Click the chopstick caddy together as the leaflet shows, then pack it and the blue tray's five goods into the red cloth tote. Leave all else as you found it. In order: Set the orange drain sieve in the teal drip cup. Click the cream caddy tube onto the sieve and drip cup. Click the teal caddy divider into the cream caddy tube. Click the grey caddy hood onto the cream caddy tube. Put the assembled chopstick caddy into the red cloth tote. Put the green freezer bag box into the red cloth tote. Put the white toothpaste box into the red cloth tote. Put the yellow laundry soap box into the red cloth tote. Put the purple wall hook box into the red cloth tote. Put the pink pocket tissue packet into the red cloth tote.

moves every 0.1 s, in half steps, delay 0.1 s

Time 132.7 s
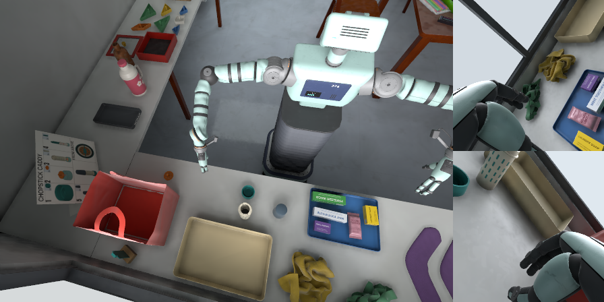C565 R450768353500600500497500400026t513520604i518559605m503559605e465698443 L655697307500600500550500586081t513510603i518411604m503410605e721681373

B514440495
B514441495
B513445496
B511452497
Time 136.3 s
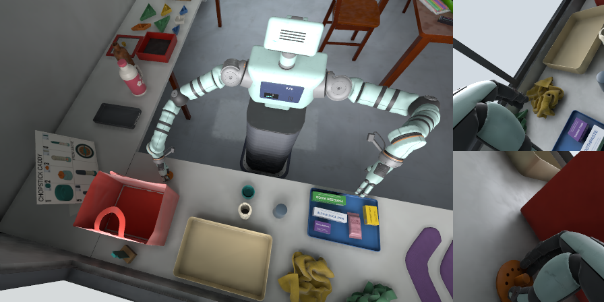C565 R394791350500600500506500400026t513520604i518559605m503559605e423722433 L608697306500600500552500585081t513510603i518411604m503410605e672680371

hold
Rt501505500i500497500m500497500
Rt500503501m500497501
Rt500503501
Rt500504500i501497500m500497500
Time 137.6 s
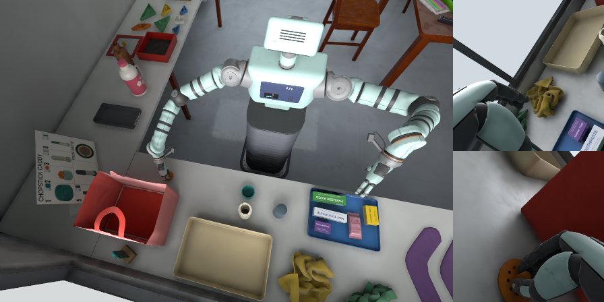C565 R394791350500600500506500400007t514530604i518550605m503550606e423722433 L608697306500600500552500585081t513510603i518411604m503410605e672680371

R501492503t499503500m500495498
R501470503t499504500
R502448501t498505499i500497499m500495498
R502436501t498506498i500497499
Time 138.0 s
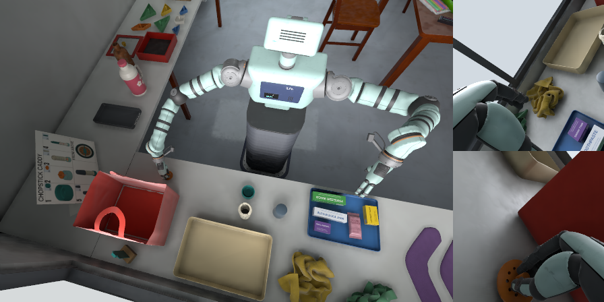C565 R394787350500600500506500400006t514530605i517549606m503548605e422721434 L608697306500600500552500585081t513510603i518411604m503410605e672680371

R509434499500498500500t498504499i501496499
R539446491500496500500t497502499m501497499
R569458481498494499500
R586460474498492499500e492470497
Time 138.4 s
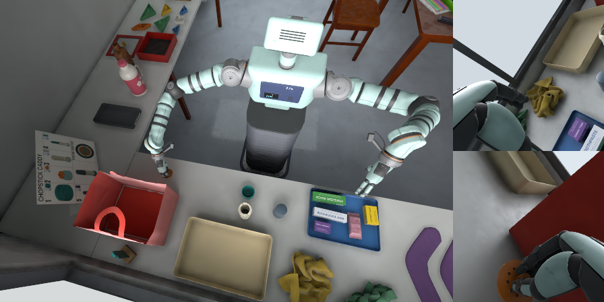C565 R400775348499600500508500400005t512529605i519546605m503548605e420712437 L608697306500600500552500585081t513510603i518411604m503410605e672680371

R595460473500490500500
R598460472501488498500
R598460472501484498500
R598460472501480498500
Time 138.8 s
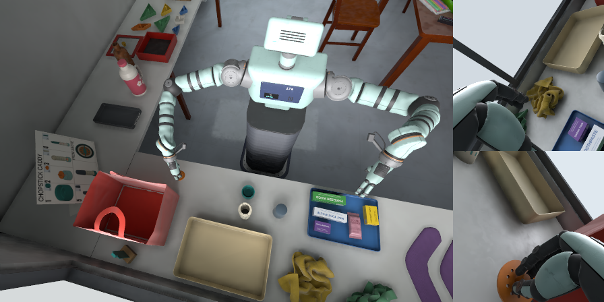C565 R421766341500600500516500401006t511528605i519546605m504548606e418706436 L608697306500600500552500585081t513510603i518411604m503410605e671681371

R598464472501476498500
R597468474498470499500
R596476476498466499500
R594486477500464500500
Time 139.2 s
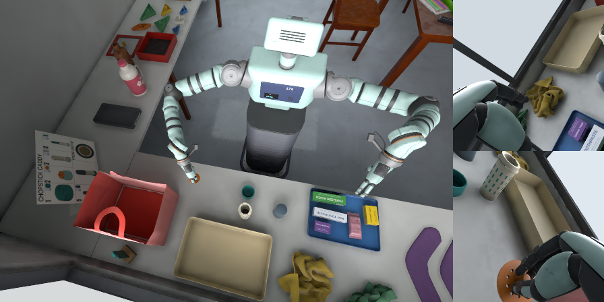C565 R443760335499600500536500407006t511528605i519546605m504548606e419707428 L608697306500600500552500585081t513510603i518411604m503410605e671681371

R590496480500464500500
R594508483501464498500
R597518485499466497500
R599524485498472499500
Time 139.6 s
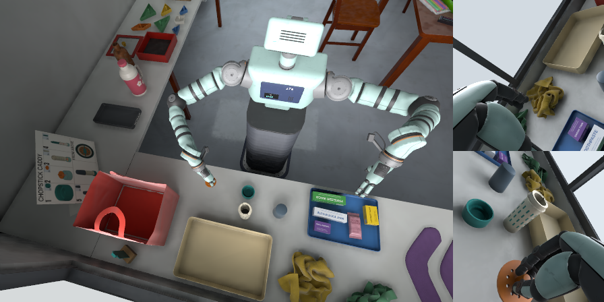C565 R464761330500600500560500420006t511528605i519546605m504548606e423712417 L608697306500600500552500585081t513510603i518411604m503411605e671681371

R601528486500476500500
R601532486500480500500
R598534487498486499500
R598532487498490499500
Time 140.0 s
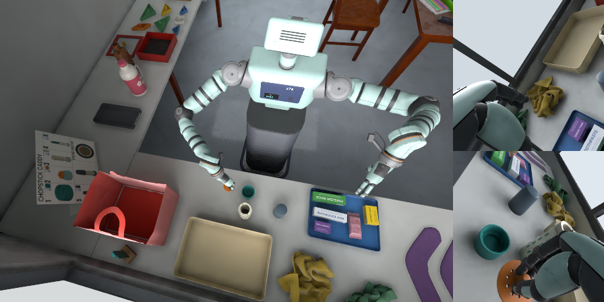C565 R486768326499600500573500432006t511528605i519546605m504548606e431721405 L608697306500600500552500585081t513510603i518411604m503410605e672681371

R594530488500490500500
R576524490
R555516495498496499500
R529508498
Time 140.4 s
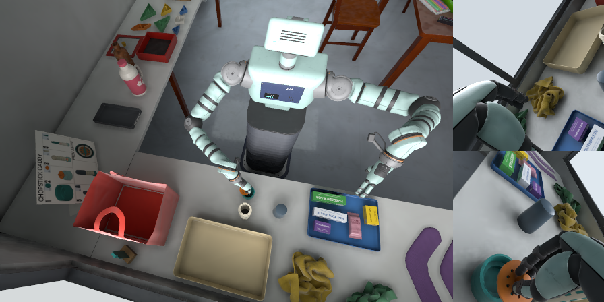C565 R505775323499600500577500436006t511528605i519546605m504548606e442727395 L608697306500600500552500585081t513510603i518411604m503411605e672680371

hold
R499496504
hold
R499500504
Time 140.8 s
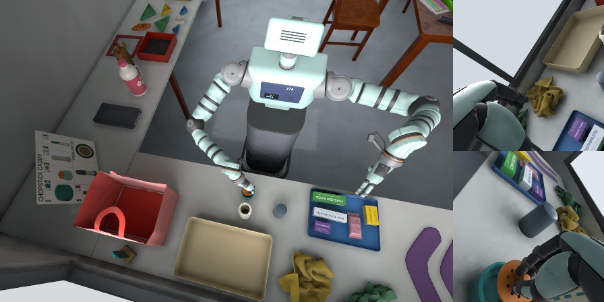C565 R508776322500600499578500437006t511528605i519546605m504548606e444729394 L608697306500600500552500585081t513510603i518411604m503410605e672680371

R501514504502500501500
R502528507504500501500
R502528507
R501522504
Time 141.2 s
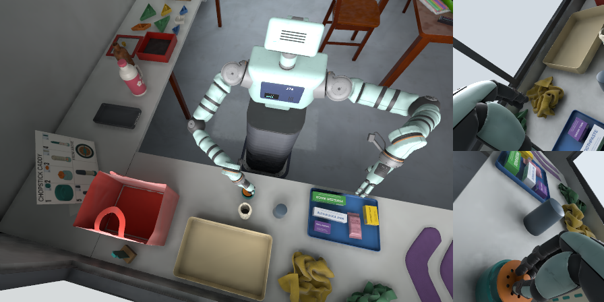C565 R508780323499600501578501437006t511528605i519546605m504548606e445730394 L608697306500600500552500585081t513510603i518411604m503410605e672680371

R499520502499500502500
R497518501
R499518502
R499516502
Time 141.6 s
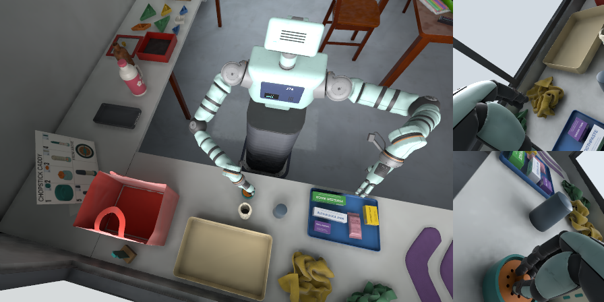C565 R508785323498600501578502437006t511528605i519546605m504548606e447733395 L608697306500600500552500585081t513510603i518411604m503411605e672680371

R499508502500500500500
hold
hold
R499496504
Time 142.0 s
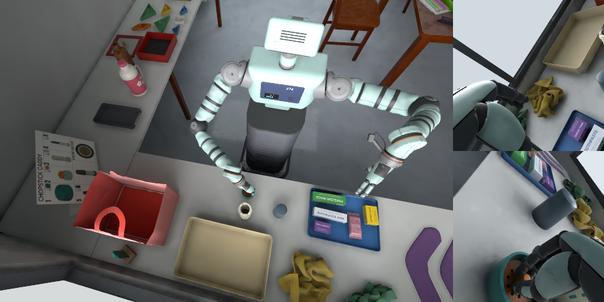C565 R508787323498600501578502437006t511528605i519546605m504548606e448734395 L608697306500600500552500585081t513510603i518411604m503411605e672680371

hold
Rt500497499i499503500m500503500
Rt500498499
Rt501498499
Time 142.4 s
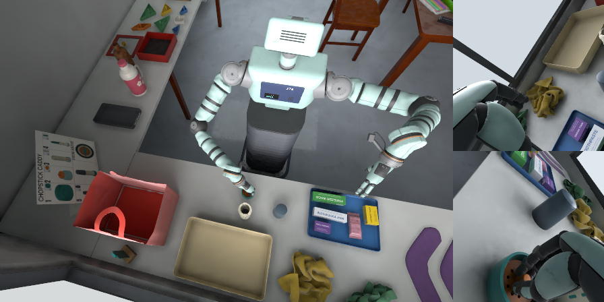C565 R508787323498600501578502437008t511527605i518547605m504549606e448734395 L608697306500600500552500585081t513510603i518411604m503411605e672680371

Rt500495500i500503500m501503500
Rt499496500i500503500m500503500
Rt499498500m500503500
Ri500503500
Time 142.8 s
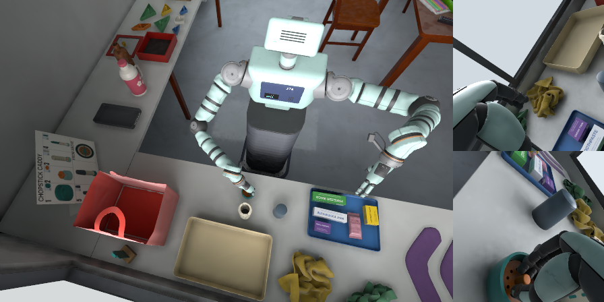C565 R508787323498600501578502437015t511523604i518550605m504552606e448734395 L608697306500600500552500585081t513510603i518411604m503410605e672680371

Ri500504501
Rt500501500m499501500
Ri500502500
hold
hold
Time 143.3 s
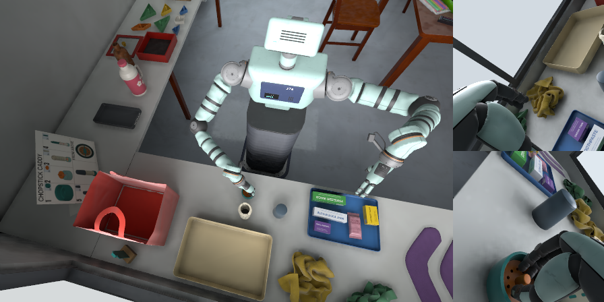C565 R508787323498600501578502437017t510524604i518554606m503554606e448734395 L608697306500600500552500585081t513510603i518411604m503411605e672680371

hold
hold
R497498501
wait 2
R499496502
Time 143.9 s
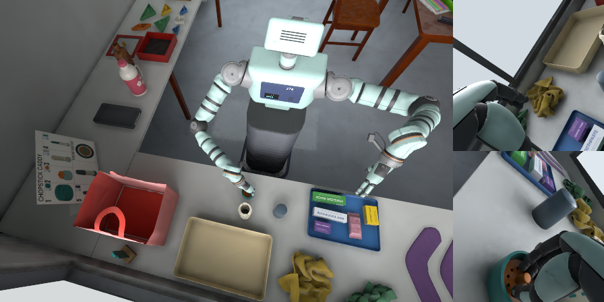C565 R508787323498600501578502437017t510524604i518554605m503554606e448734395 L608697306500600500552500585081t513510603i518411604m503410605e672680371

hold
R499492502
R499476504
R499458504
R498444499
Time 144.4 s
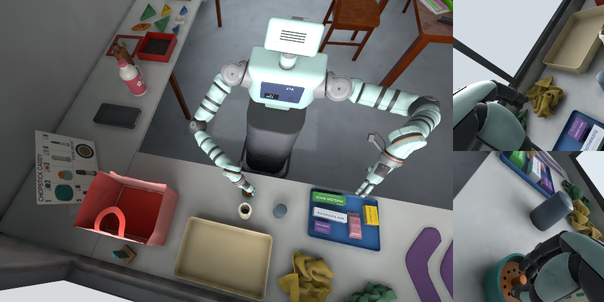C565 R508784323498600501578502437017t510524604i518554605m503554606e447733395 L608697306500600500552500585081t513510603i518411604m503411605e672681371

R496440494
R493450489499500497500
R491462484497502497500
R495478490499502497500
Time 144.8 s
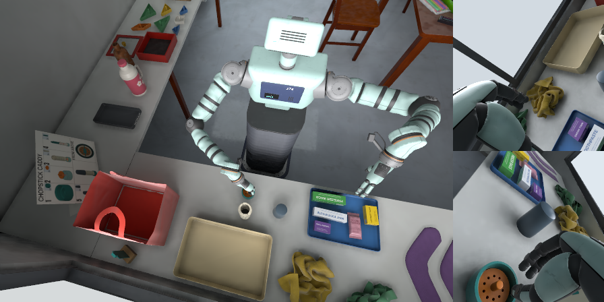C565 R507773321499600500577501437017t510524604i518554605m503554606e444727393 L608697306500600500552500585081t513510603i518411604m503411605e672680371

R499492497
R499496502
hold
R498494499t502497500i500503500m500503499
R493478489t502492500i500508500m500508499
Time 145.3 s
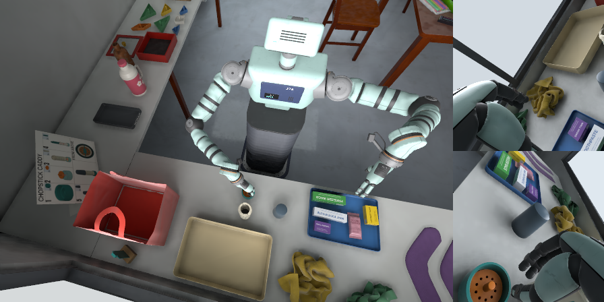C565 R507771320500600500577500436017t510524604i518554605m503554606e444726392 L608697306500600500552500585081t513510603i518411604m503411605e672680371

R490460475t502486500i500513500m500514500
R487442461500502500500t501483500i500517500m500517500
R483430453500506500500t500481500i500518500m500518500
R481424448500508500500t500484500i500515500m500515500
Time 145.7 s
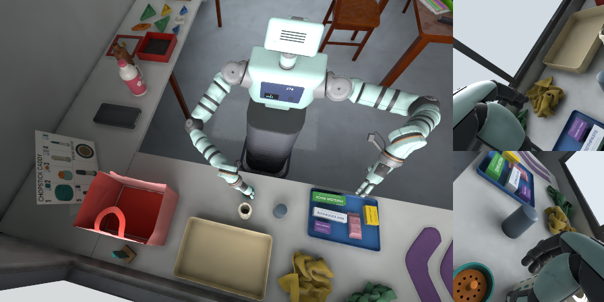C565 R505763314500600500577500436041t512513605i518566605m503567605e445721388 L608697306500600500552500585081t513510603i518411604m503411605e672680371

R479426446498510499500
R480444444498516499500
R481466446500518500500
R486494457499514502500i500501500
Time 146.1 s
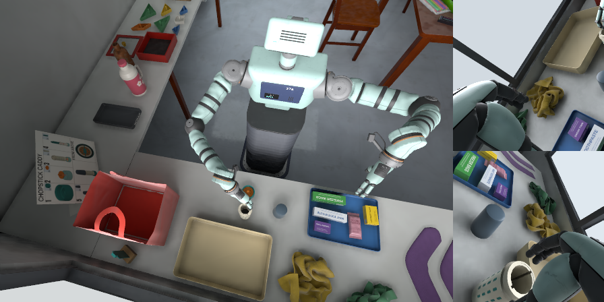C565 R500749301501600500571500429071t512497605i518581605m503581605e449712381 L608697306500600500552500585081t513510603i518411604m503411605e672680371

R488516468497510501500
R493516485
hold
hold
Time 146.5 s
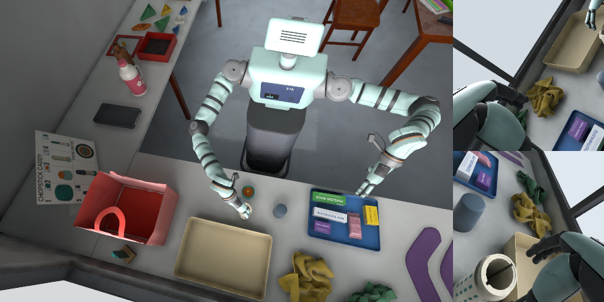C565 R498750294500600500565500424072t512497605i518582605m503581605e453711377 L608697306500600500552500585081t513510603i518411604m503410605e672680371

hold
hold
R511508504500502500500
R523520506
